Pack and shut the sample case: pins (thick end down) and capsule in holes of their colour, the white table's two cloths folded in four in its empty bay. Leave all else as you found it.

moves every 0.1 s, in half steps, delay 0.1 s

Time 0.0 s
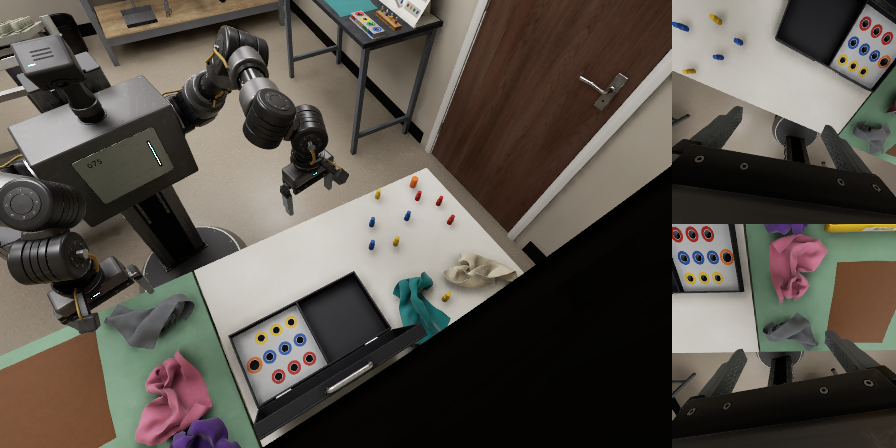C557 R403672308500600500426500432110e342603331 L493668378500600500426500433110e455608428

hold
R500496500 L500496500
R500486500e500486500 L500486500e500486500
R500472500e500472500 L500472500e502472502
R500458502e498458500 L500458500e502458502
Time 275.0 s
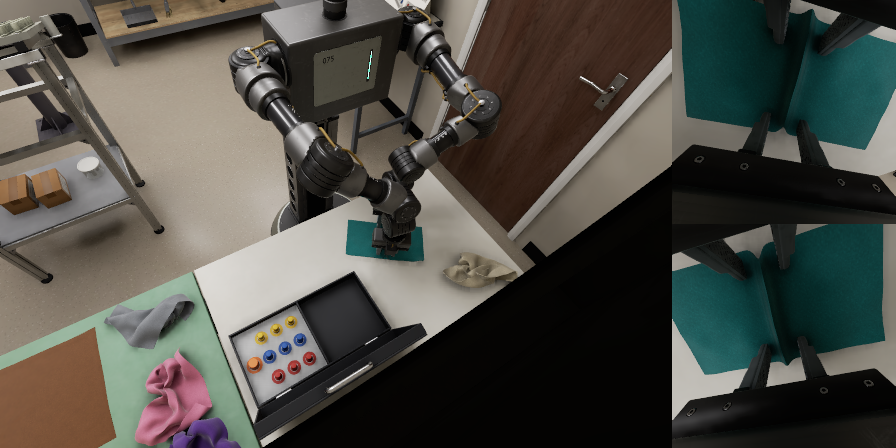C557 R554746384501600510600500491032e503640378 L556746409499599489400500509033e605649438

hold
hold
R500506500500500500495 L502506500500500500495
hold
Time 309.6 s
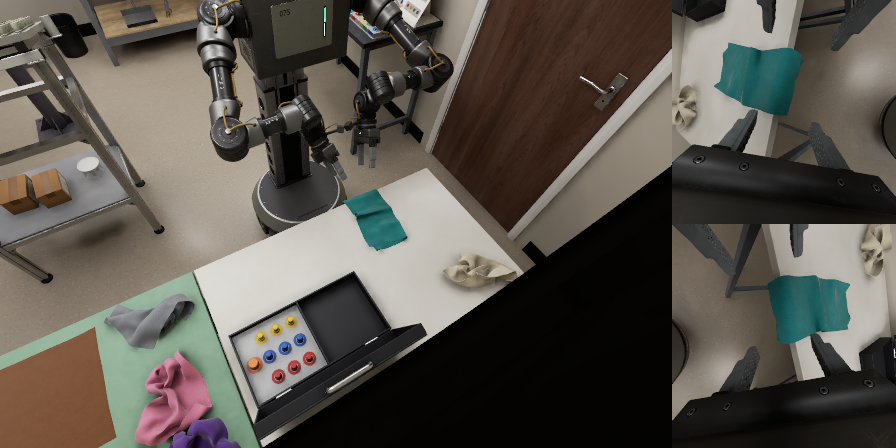C557 R516731450554576463539438432076e433675433 L539731464505575434461562568076e597676527

R503510496490492487500 L498510498482508500500
R504506497490492485503e407552520 L499506494482508500503e530556591
R504506499488492484500e405556528 L501508496480508497500
R503508496486492484500e415556535 L501508496480506497500e511552582
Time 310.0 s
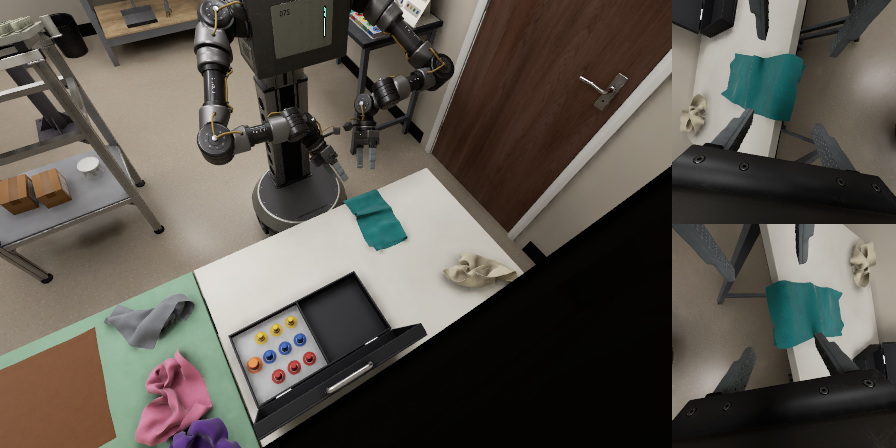C557 R517733450562569461537431437082e417685437 L539733463502568427465569564082e601686542

R501508496486494484500e437552536 L503508496480504497500e501550569
R503510492486496484500e458554541 L503510494478504495500e485556554
R503514492484498484503e475562549 L503514492477502493503e470560542
R503520492480500483500 L505522493477500491500e457564533
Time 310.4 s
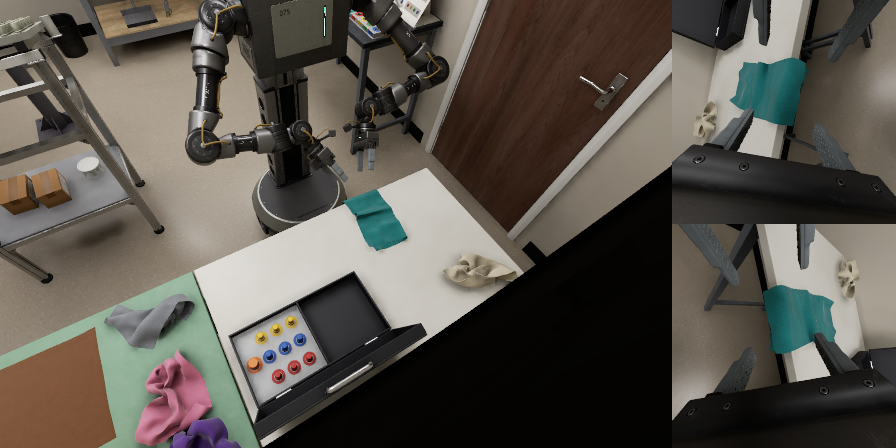C557 R517735449569559458532423445085e407696444 L539735462501558419469577555085e599696554

R501522494476502483500 L505524495475496489500e453560520
R503524494476504485500 L503524494476496487500e450556511
R503526496476506487500 L501526494476494485500e448554509
R504526497475508489500 L499526494478494485500
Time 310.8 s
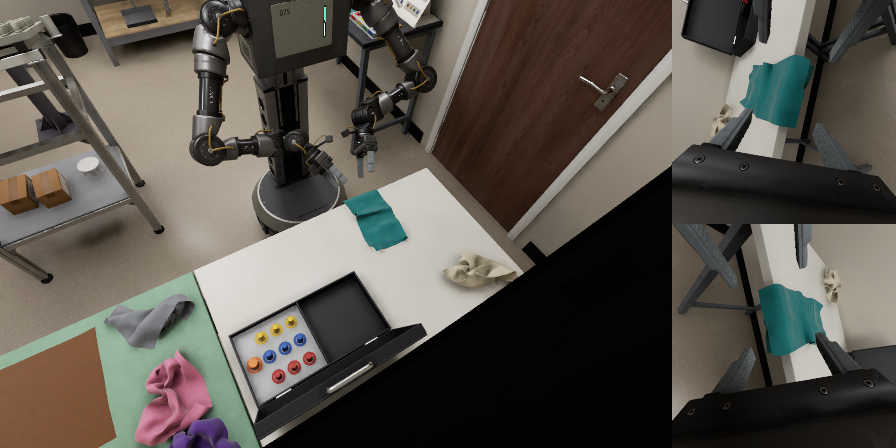C557 R518740448574545450523413457085e409707454 L540740461507545411475587542085e590707557

R504526497475508489500 L499528496478492485500
R504526499475508489500 L498528498480494485500
R502526498477506491500 L498526498480494485500
R502526498479506491500 L499524496482494485500
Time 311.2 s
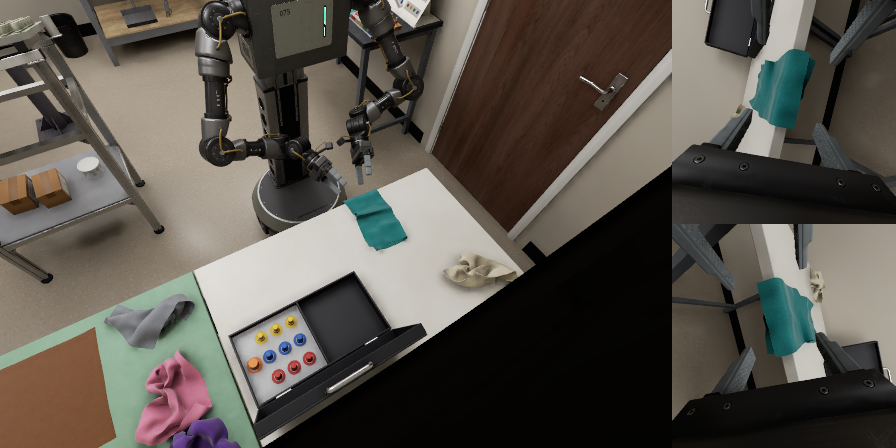C557 R519745448574530440515405471085e412715463 L540745460514530406483595528085e581715558

R502524500481504491500 L498524498483494488500
R502518502485504494500 L498518498485496490500
R500510500488502496500 L498512500491498493500
R502506500 L500504500495500495500
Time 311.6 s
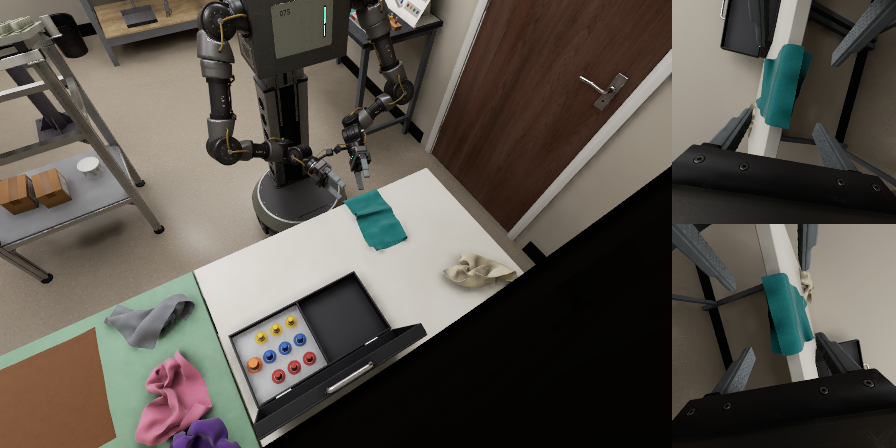C557 R519750448574518435509402484085e415719469 L539750459520518404491598516085e574719559

R500504500496500499500
hold
R500498500500500500500
R500498500 L500500500
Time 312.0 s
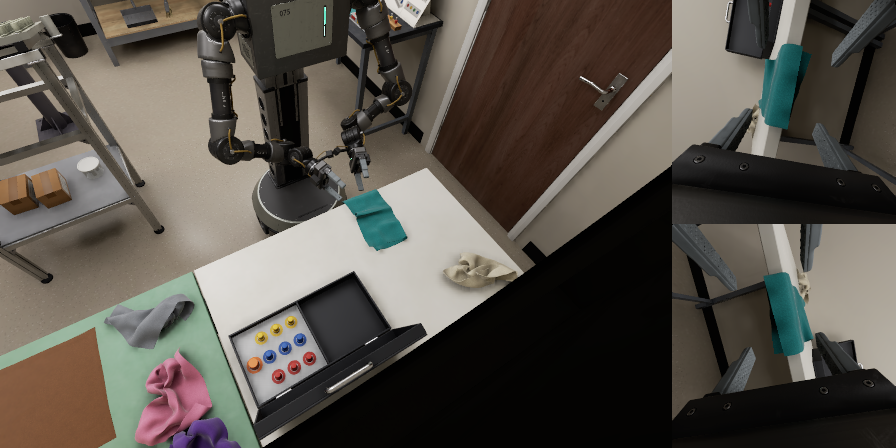C557 R519750448574516434509401485085e416719469 L539750459520516403491598515085e574719559

hold
R500502498500500500497
R503502494500500500497 L503500494
R508502489 L508502487500500500494
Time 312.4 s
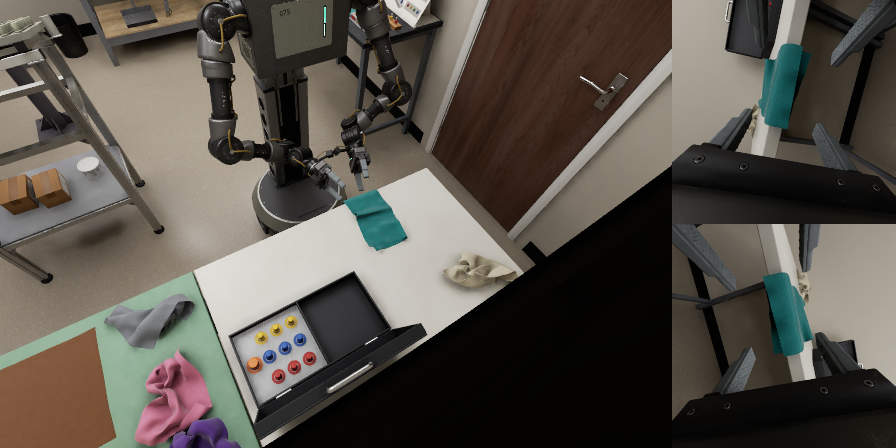C557 R519750447574517434509402485082e416719469 L540750459520517403491598515085e574719559

R513504480500500500497 L511502479
R516506472500500500490 L516504474500500500488
R519508466e516490484 L519502466e507488477
R521506464e519488482 L521502462e507486475
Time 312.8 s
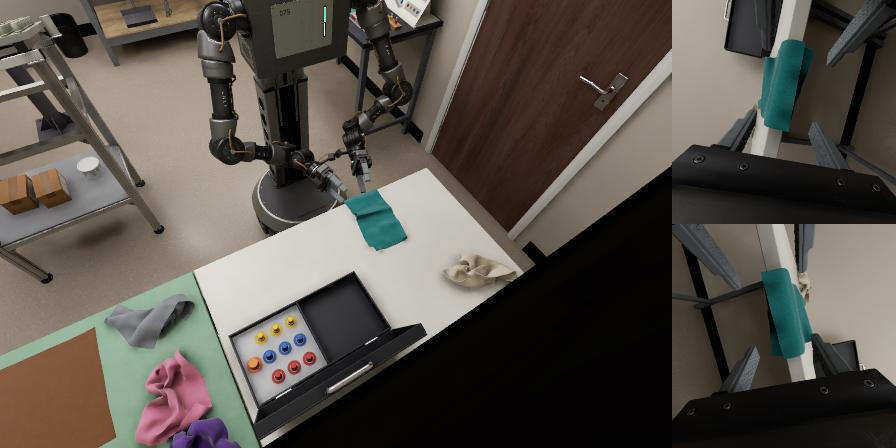C557 R522751442574516434509401485072e418718467 L543751454520516403491598515073e574718556

R521504462e519488482 L521500464e507488477
R519500466 L518498472
R514494474 L511490481
R508490487 L508484489
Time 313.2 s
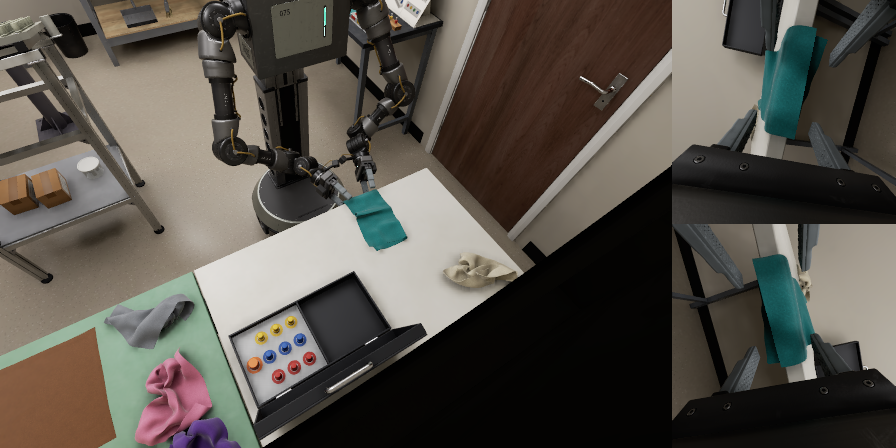C557 R526752435574516434509401485072e421716464 L546750448520516403491598515073e576716552

R503488496 L503482496
R497486504 L499482504
R495486509 L495486507
R492488513 L495488507
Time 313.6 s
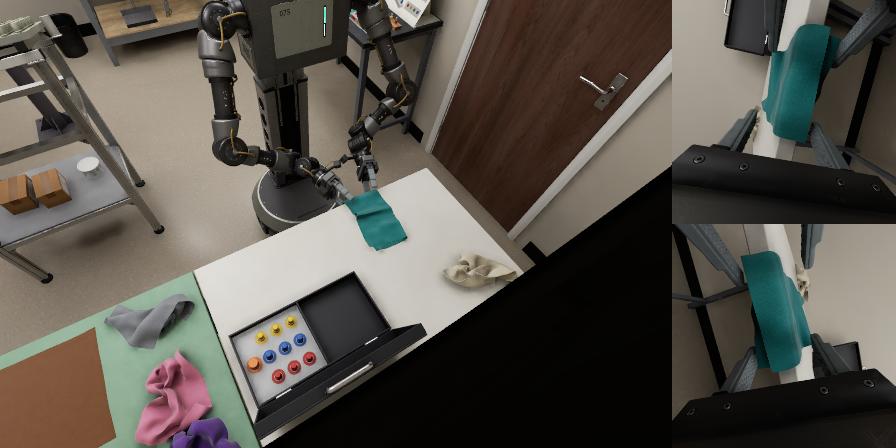C557 R526749436574517434509402485072e420715463 L546747448520517403491598515073e577715552

R492488515 L495488507
R492488513 L495488507
R494486511 L495488507
R495484509 L495488507
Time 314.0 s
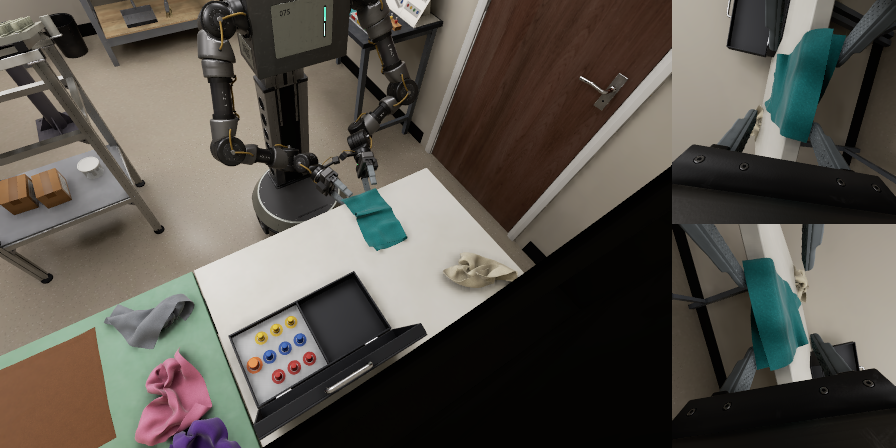C557 R525747438574517435509402485072e419715463 L545744449520517403491598515073e578715553

R495482509 L497486508
R495484507 L497484506
R497482506 L499484504
R497482504 L500486502
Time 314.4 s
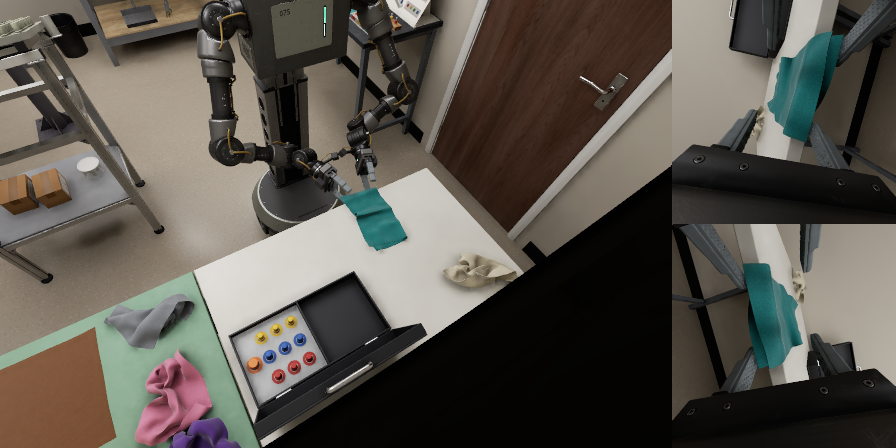C557 R524744440574517434509402485072e417715463 L545742451520517403491598515073e579714553

R500480502 L500488502
R500480502e503494492 L498488502
R500480500e503492490 L498486502
R500482498 L500484498
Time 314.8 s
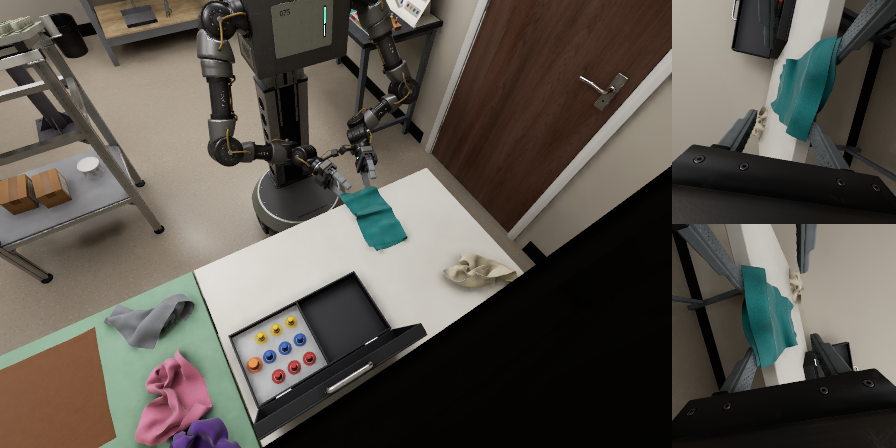C557 R523740440574517434509402485072e417714462 L544739451520517403491598515073e579714553

R503484492 L503486494
R506488489 L503490492
R508494489 L505494493e505492491
R505496491 L505496495
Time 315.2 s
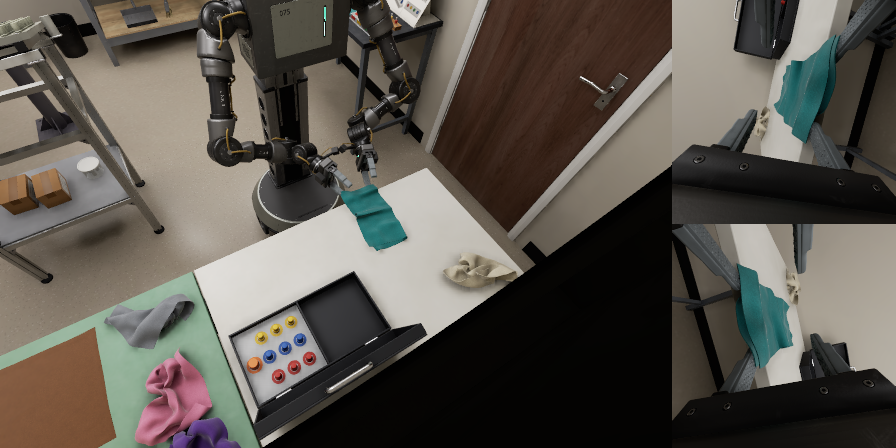C557 R524737439574517434509402485072e418713460 L545737450520516403491598515073e580713552

R503498494
hold
hold
R500502502500500500495 L497500504
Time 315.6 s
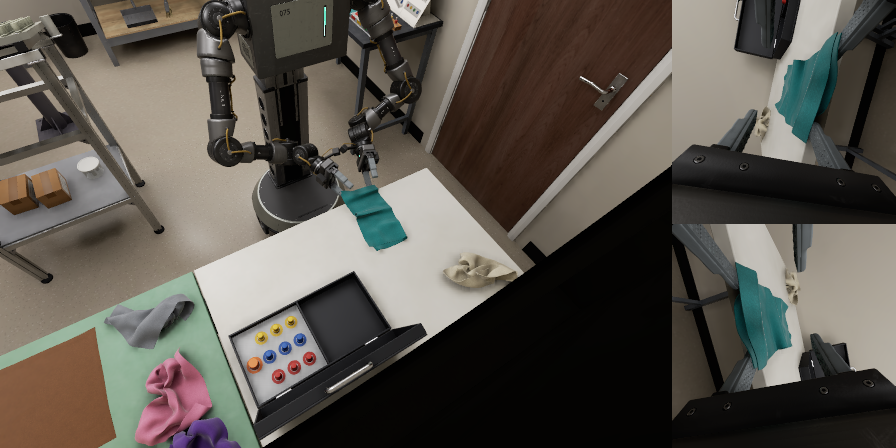C557 R525737438574516434509402485072e418712460 L545737450520516403491598515073e581712552

R500504502500500500490 L495500507
R500506502 L493500509
R500506502500500500488 L493500509
R500508502 L495498507
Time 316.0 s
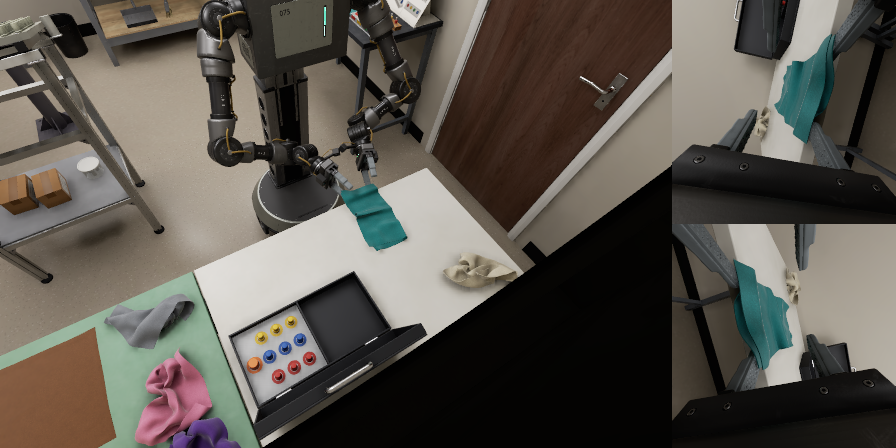C557 R525738438574516434509402485050e418713460 L544737451520517403491598515073e580713553

R500510502500500500492 L497496506
R498510502 L500492502
R498508502500500500488 L500492498
R498508502 L503492494
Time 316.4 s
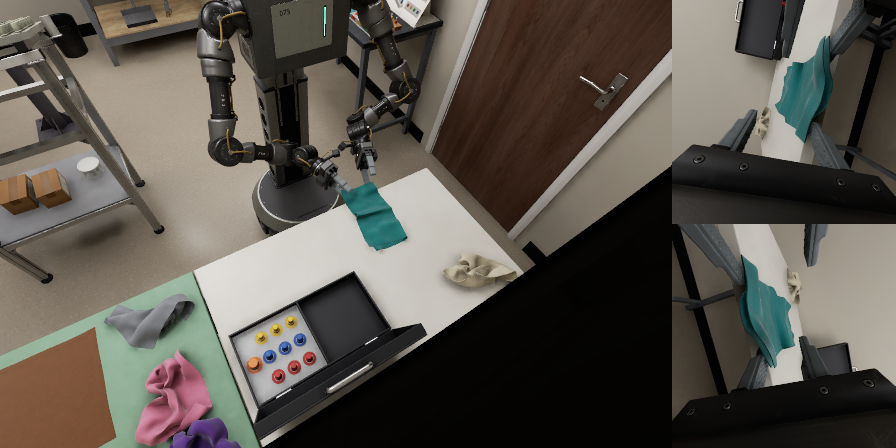C557 R524739438574516434509402485030e418713461 L544735452520517403491598515073e580713553

R500508502 L505494491
R500506502 L508496489
R500504502500500500495 L508498489
L505498491
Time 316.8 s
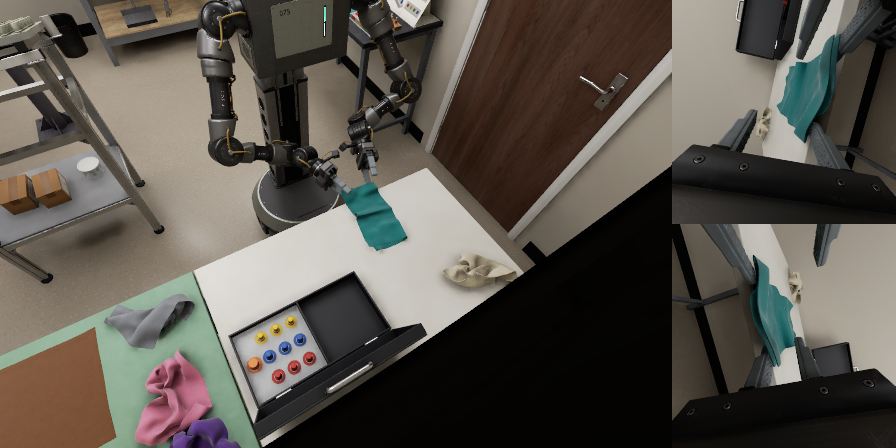C557 R524741438574516434509402485025e418714462 L545735450520516403491598515073e581712552

R500502500500500500497 L505498491
R500502500 L506498489
L505498491
L505498495
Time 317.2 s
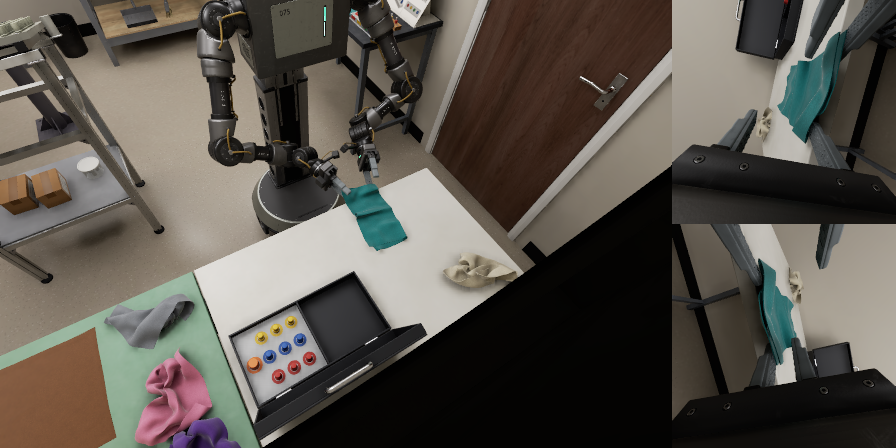C557 R524741438574516434509402485022e418714462 L546734447520516403491598515073e581711551

hold
L500500500
hold
hold
R500500500500500500497 L497502504
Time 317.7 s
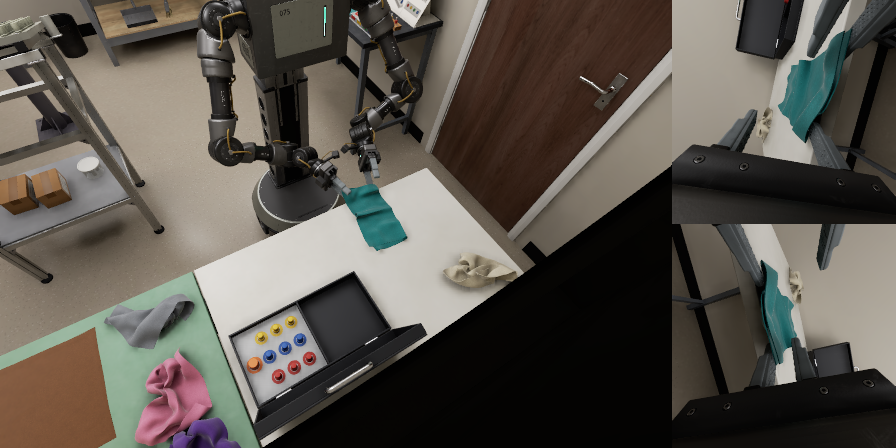C557 R524741438574516434509402485022e418714462 L546734447520516403491598515073e582711551

R500502500500500500495 L495502509
L492504515
R500502502500500500495 L492504515
R500502502 L490506515e494506503
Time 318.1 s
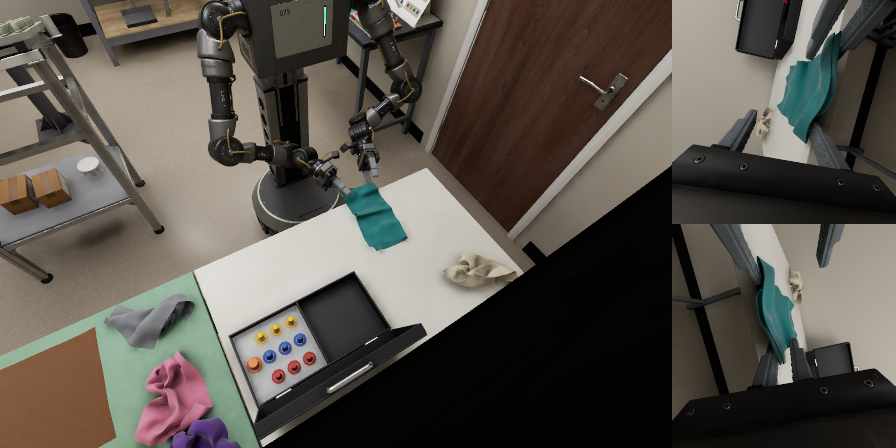C557 R524742439574516434509402485012e418714462 L545735450520516403491598515073e581712552

R500504502500500500496 L490506515e494506501
R500504500 L490510515
R500504500500500500495 L492512515
R500504502 L492516515
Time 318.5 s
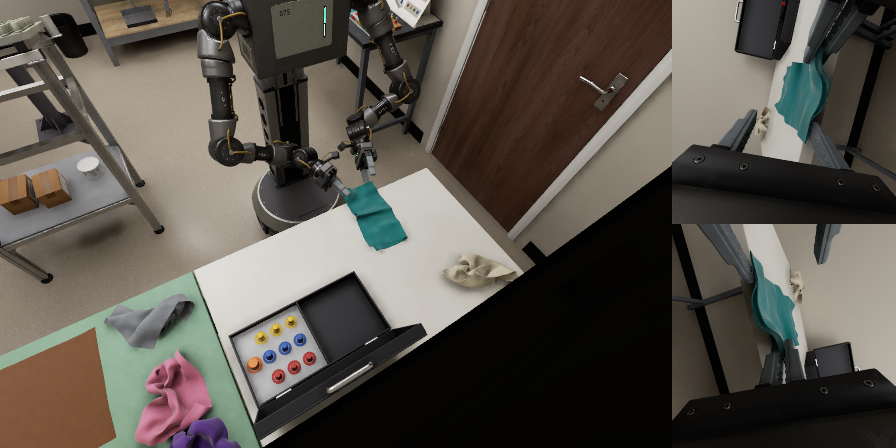C557 R524742439574516434509402485003e418715462 L543737453520516403491598515073e580714553

R500504502 L492518513
L493524509
L497528506
L500532502
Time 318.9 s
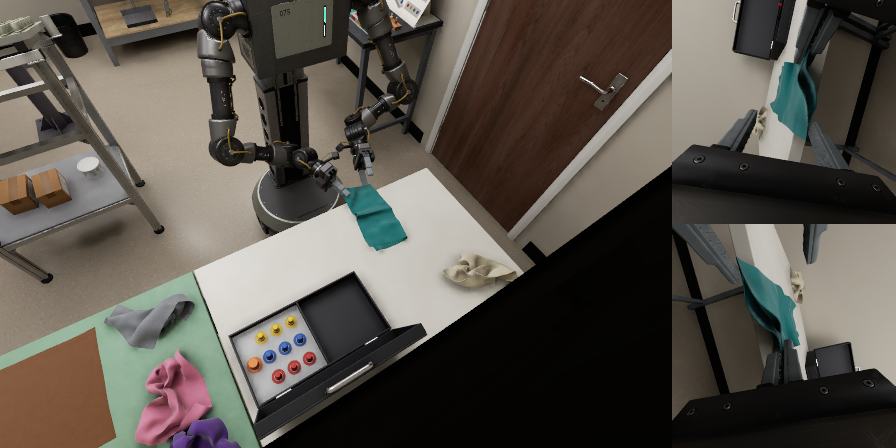C557 R524743439574516434509402485003e418715463 L542742455520516403491598515073e578716555

R500500500 L500534500
L500538500
L502538498
L508532487e491500491
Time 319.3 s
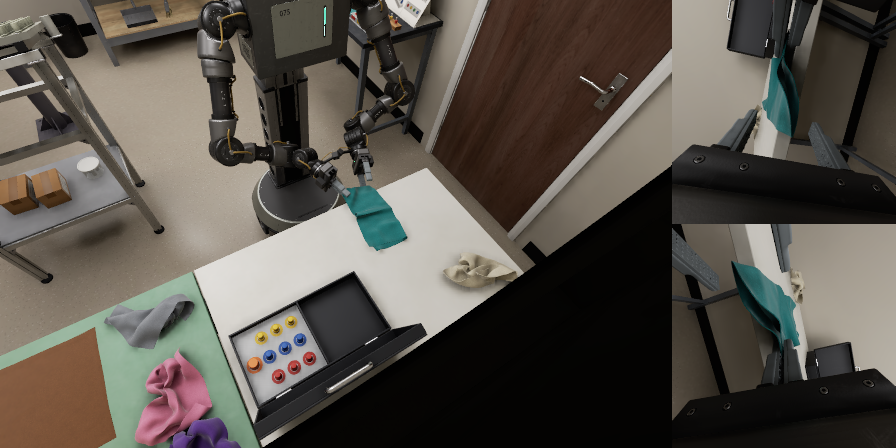C557 R524743439574516434509402485003e418715463 L542750454520516403491599515073e575718556

L515522476e496494481
L521512466
L521506462
L521502462
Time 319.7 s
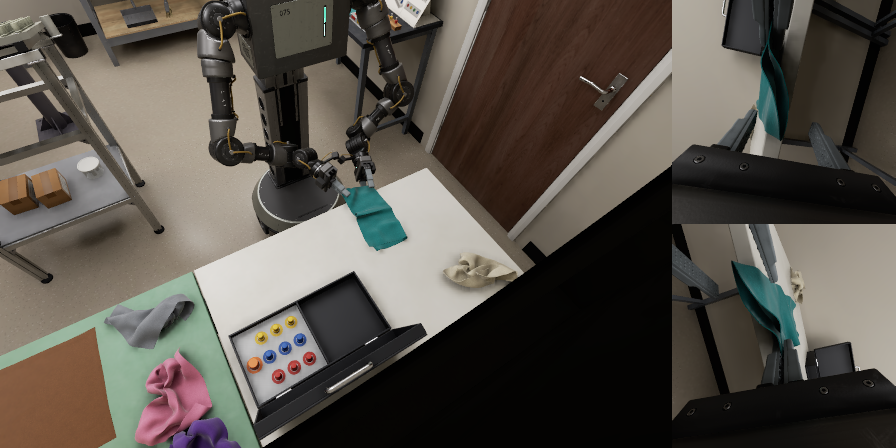C557 R524743439574516434509402485003e418715463 L546752447520516403491599515073e575716552

L518500468
L515500476
L510500483
hold
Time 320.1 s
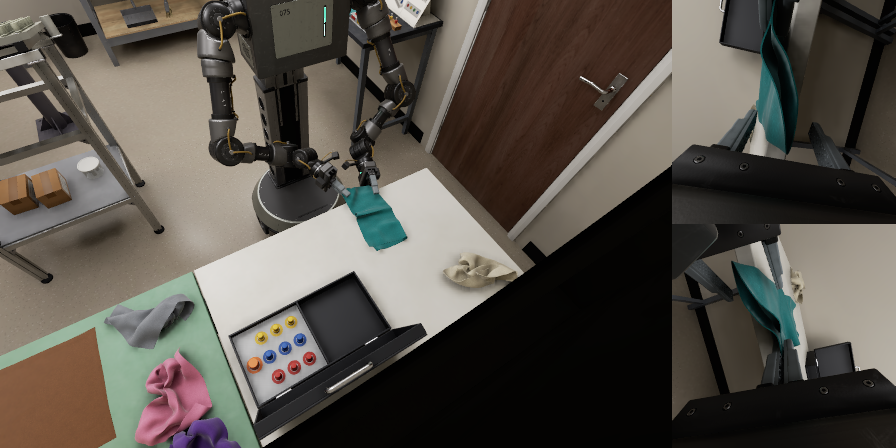C557 R524743439574516434509402485003e418715463 L549752443520516403491599515073e575715550

hold
L500500500
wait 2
L497498506
L492496511
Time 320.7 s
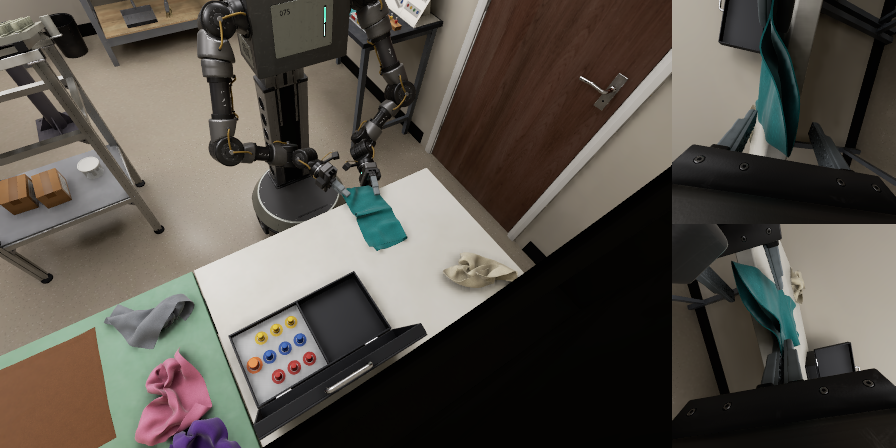C557 R524743439574516434509402485003e418715463 L549752443520516403491598515073e575715550

L489496519
L487494524500498500490
L487488524
L487480520500500500477
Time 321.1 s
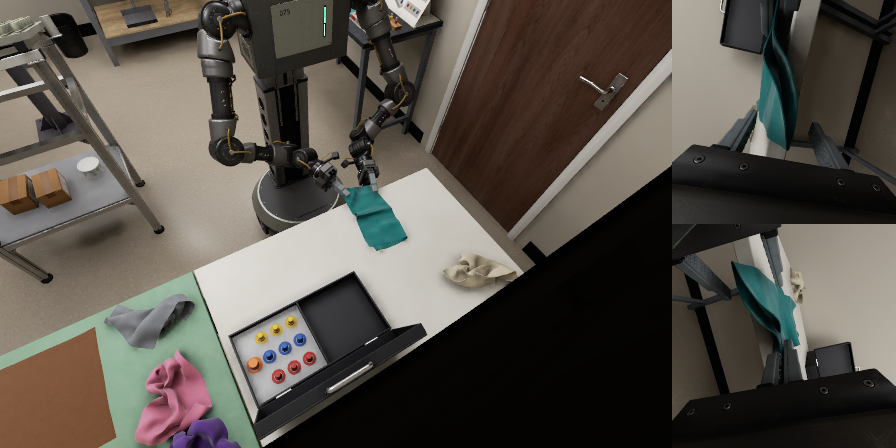C557 R524743439574516434509402485003e418715463 L547751447520517404491598515068e575716552

L492472513e514492500
L495472507500500500488
L497472506
L495478507500500500492
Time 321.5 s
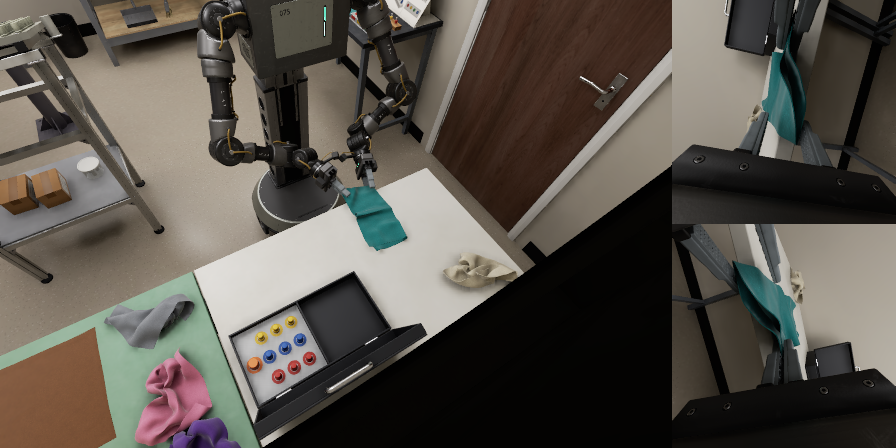C557 R524743439574516434509402485003e418715463 L545746449520517404491598515038e577715552

L497482508
L497486504
hold
L500496500
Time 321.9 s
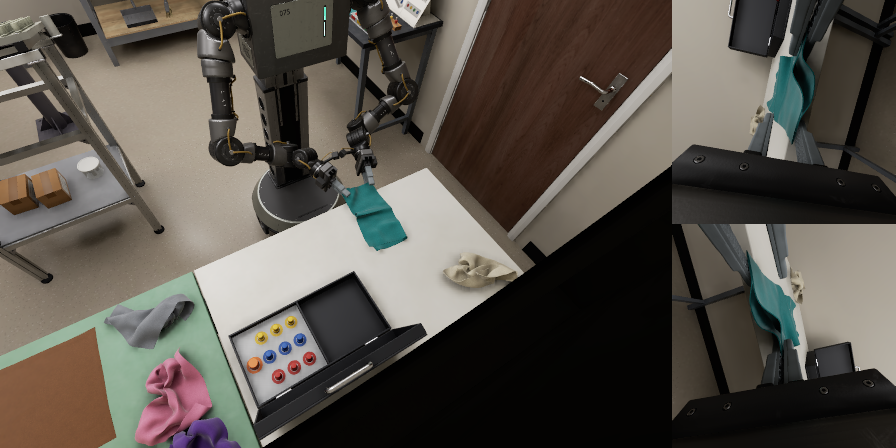C557 R524743439574516434509402485003e418715463 L545743450520517404491598515030e578714553

hold
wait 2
L498502502500500500491
L498504502500500500470
L498506502
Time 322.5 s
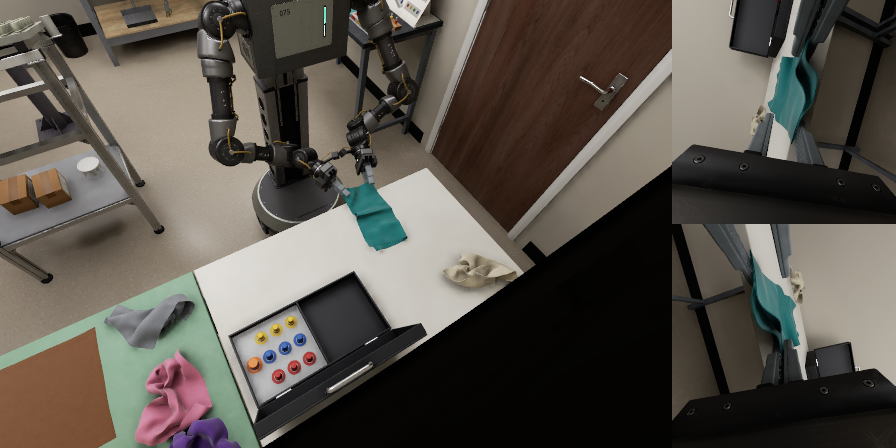C557 R524743439574516434509402485003e418715463 L544743450520517404491598515020e578714553

L500504502
hold
hold
L500500500
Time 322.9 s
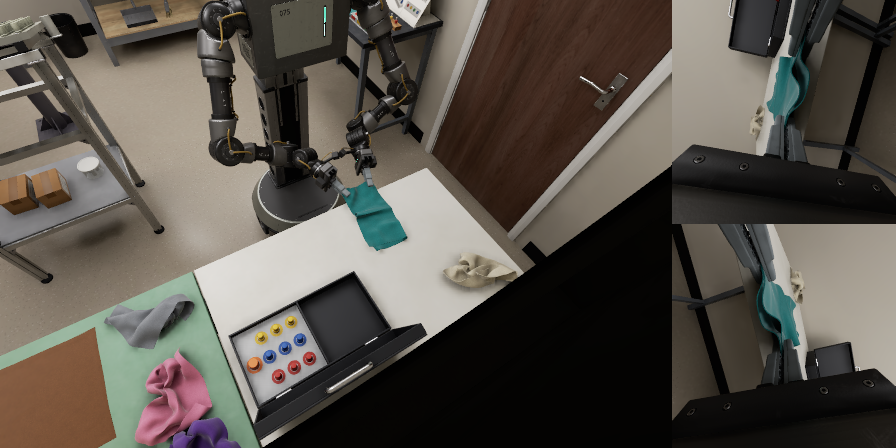C557 R524743439574516434509402485003e418715463 L544743451520517404491598515003e578715553

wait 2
R500496500502500500500 L500494500502500500500
R500490498 L500488498
R501480496506500503500 L502478498504500503500
R501472496507500505500 L503472496508500503500
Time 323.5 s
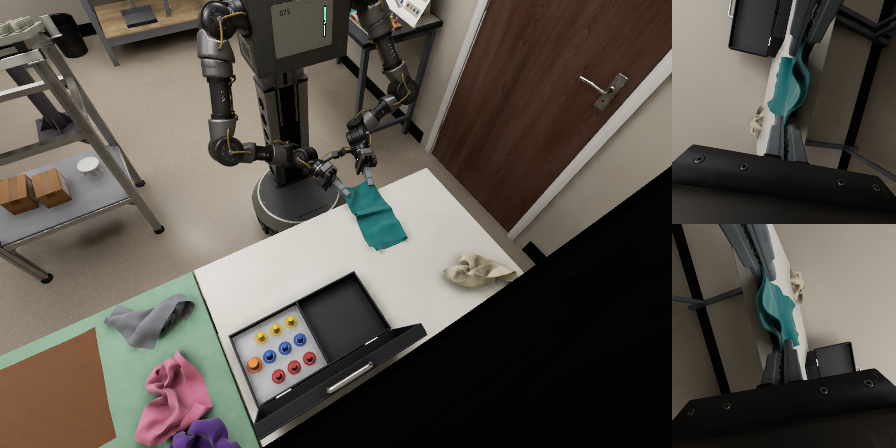C557 R524740438573519435510402482003e418714462 L545741450520519404490598517003e579714553

R503462494509500505500e499478474 L505462495509500505500
R503456490511502508500e502474470 L505454491511500506500
R508450485513500508500e503468462 L510448485513500508500
R511450481515500508500e501464460 L513448482515500508500
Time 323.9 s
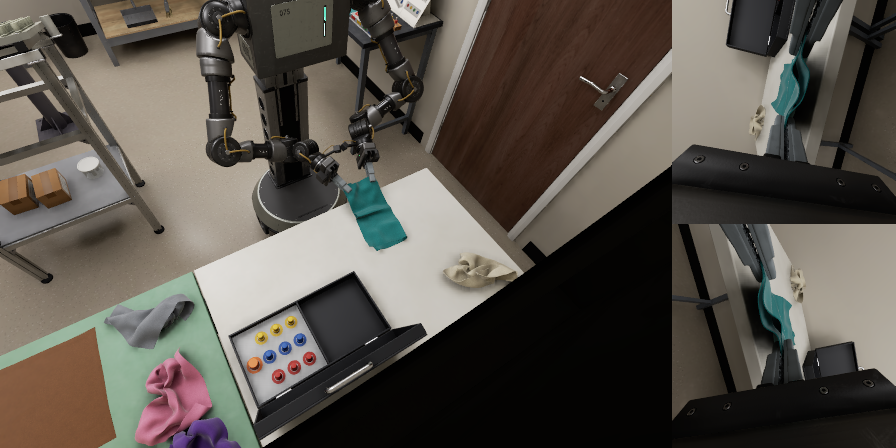C557 R525731436572528436514404475003e417709456 L546731448519528406486596525003e584709550

R513450476515500508500 L515450476517500510500
R516450472517500510500 L514450472517500510500
R518450472519500511500 L516450470517500510500
R518450470519500511500 L516448470517502510500
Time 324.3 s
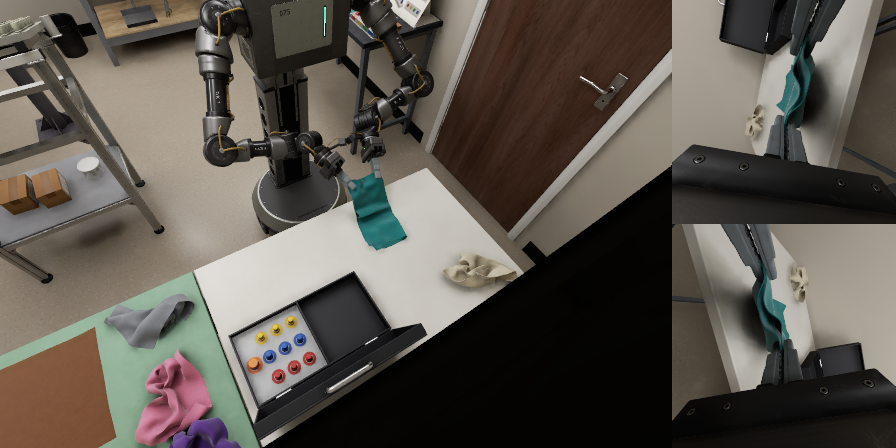C557 R529721431569539440520409464003e418700447 L549721442517539410479591536003e591701546

R516452474517498510500 L516450472517502510500
R513456476515498510500 L513456478517500508500
R511460481515498508500 L509462481517500508500
R508462485515500508500 L506462485515502508500
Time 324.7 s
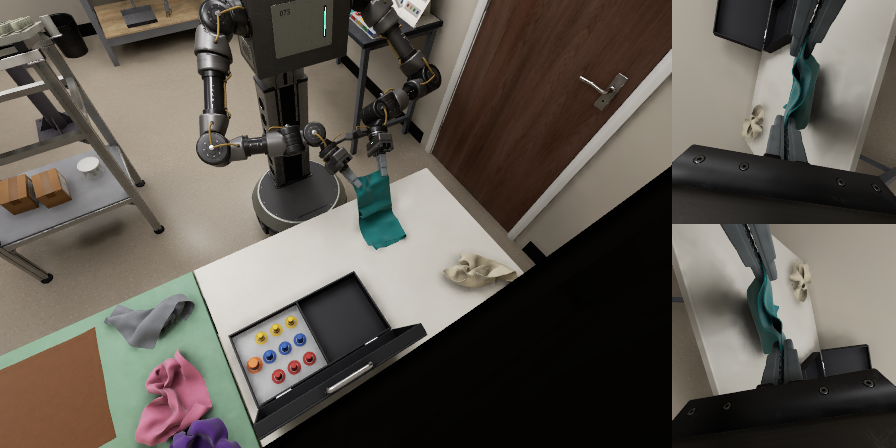C557 R532713426568548444525414456003e418697444 L551713438515548414474586544003e593698544

R506466489515500510500 L510464489515500508500
R505468491515500510500e574516520 L509468491515500508500
R505472495513500510500e577498510 L507472493515500506500
R503476496511500508500e567478495 L495472491511502506500e455484431
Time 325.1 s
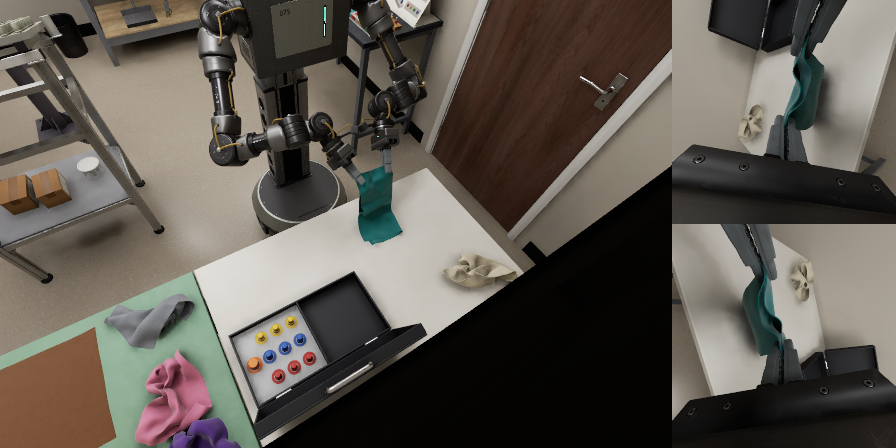C557 R533706424565557449529420448003e430700448 L553706436511557419470580552003e579704536

R502476498511498508500e550450470 L482464487507504505500e538406428
R502474498511498508500e533414446 L497472496511502506500e603336437
R502464500515500510500e519354416 L515474506521498509500e594324444
R500458500520502513500e515324415 L519466511527498512500e559336451
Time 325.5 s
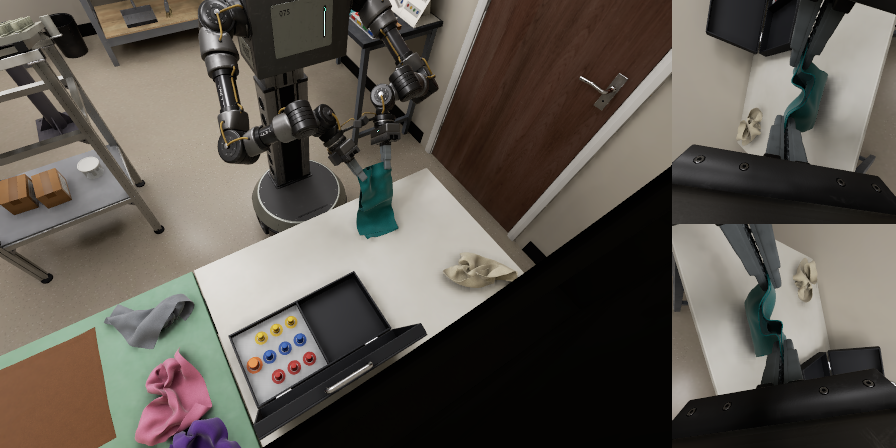C557 R533699424562564455533426441003e438684438 L553699435508565424466573559003e591680524

R494450499524502515500e513326433 L505452507526498514500e534346456
R492450503524500515500e513354459 L499448506524498513500e523360467
R491448505524500515500e511374475 L497448506524500513500e513376476
R495450507524500513500e510392485 L497450508524500513500e506392485
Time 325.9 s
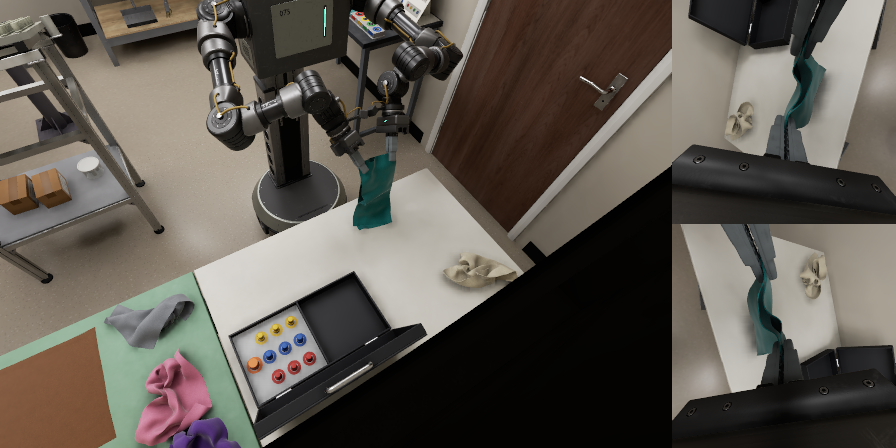C557 R532691424555575464539439431003e440653428 L553691436503575434460561569003e596653517

R496450512524500513500e509404493 L496450512522500513500e500402488
R494454513522498513500e508414497 L492454515522500513500
R492454517522498513500 L490454515522502513500
R490456517521500511500e505424505 L488458517520500513500e492424497
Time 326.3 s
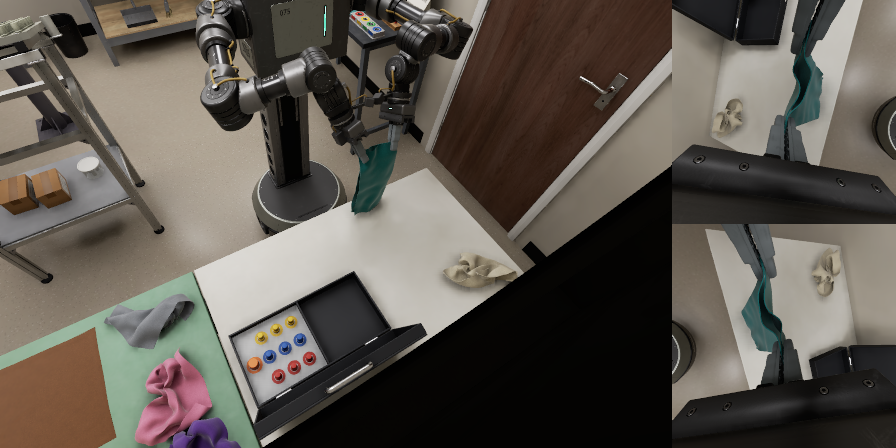C557 R531680427547585479545456422003e442636427 L551680439495586449455544578003e596636515

R489460519521500511500e503430506 L487460518521500511500e492426501
R489460519521500511500e503432508 L489460519521500511500e488430500
R489464521521500511500e505442511 L489464519519502511500e492442503
R490468517517500510500e503446510 L490470517517500510500e491448505
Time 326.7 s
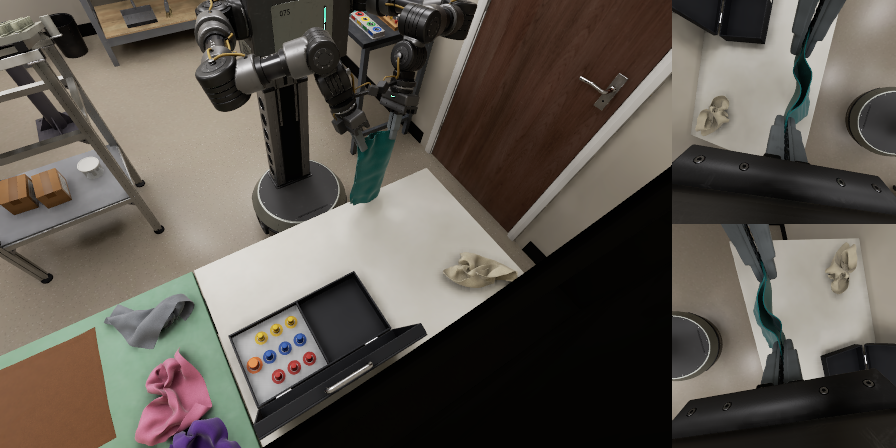C557 R528673431541591491547470417003e442622429 L549673443488591460453530583003e594622516

R492474515515498508500e503458510 L490474515515500510500e492458503
R494478511511498506500e503466508 L492476511511500508500e492466503
R495486507509500505500e501474506 L495484507507500505500e494476503
R497490506e501480506 L497490506506500503500e496480503
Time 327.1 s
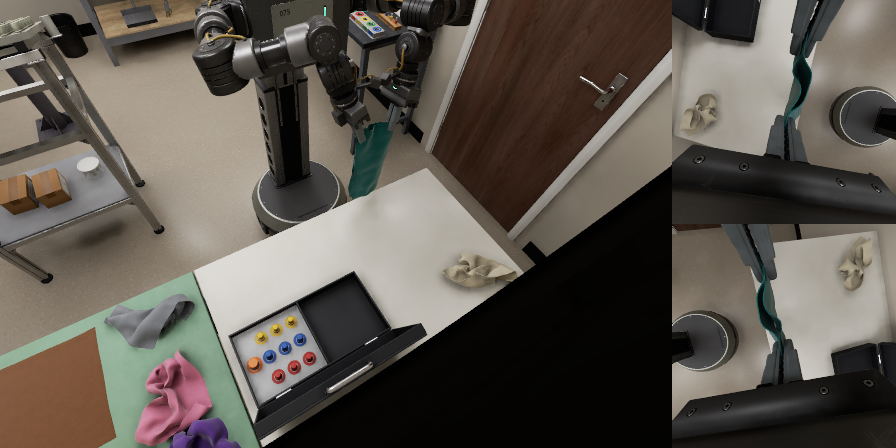C557 R527669433537593498548479415003e443615431 L548669445484593467451522584003e593615516

Re501486504
R500498502 L500498502
hold
R500500500502500500500
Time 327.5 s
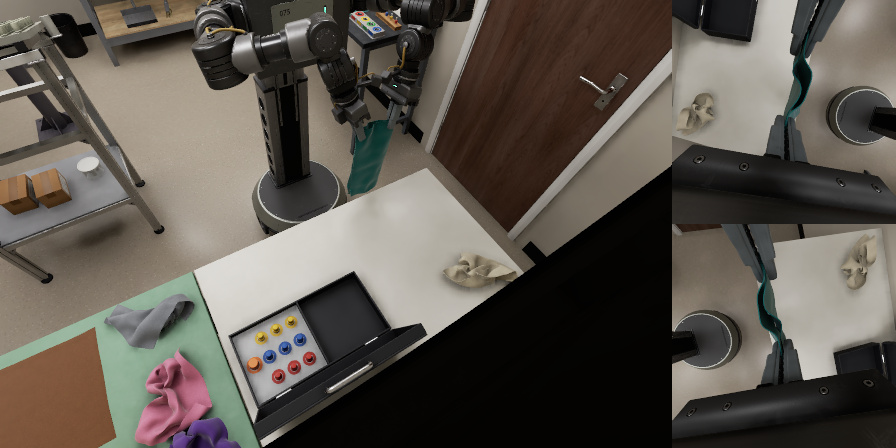C557 R527668433537593498549479415003e443613431 L548668445484593468451521585003e592613516

hold
L500500500
hold
hold
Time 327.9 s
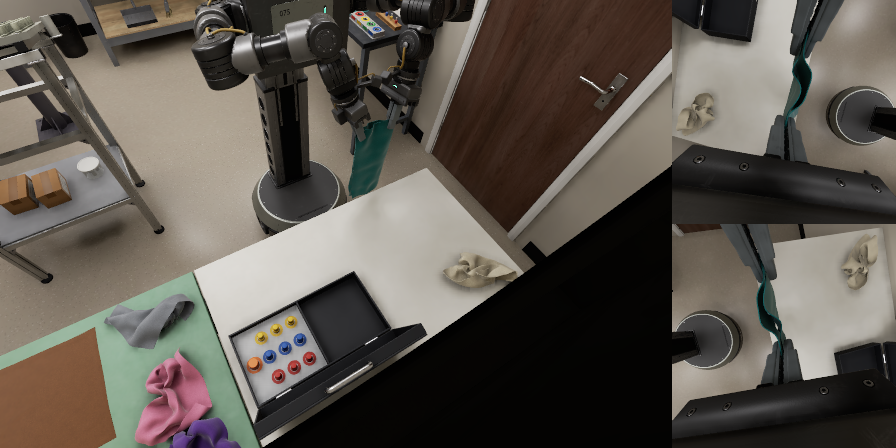C557 R527668433537593499549480415003e443613431 L548668445484593467451521585003e592613516

hold
B503500498
B512500493
B523500487
